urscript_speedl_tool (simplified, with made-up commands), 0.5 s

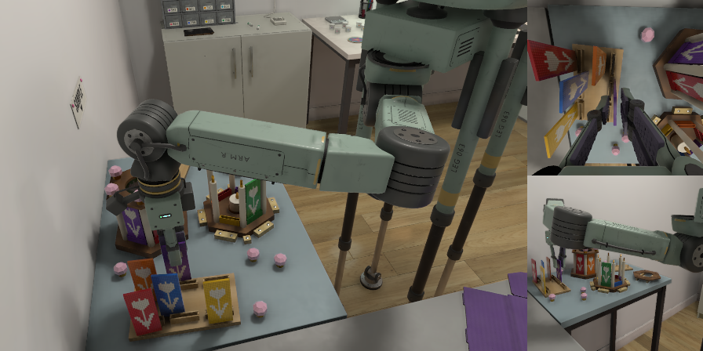R -162 516 485, 0 100 1, -26 -1 97, 18. Base. Camera 617, 0 59 81, 100 1 0

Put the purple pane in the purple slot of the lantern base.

speedl(in_tool([0.000, 0.001, 0.002, 0.00, 0.00, 0.00]), a=5)
rq_move(255)
set_base([0.000, 0.000, 0.000])
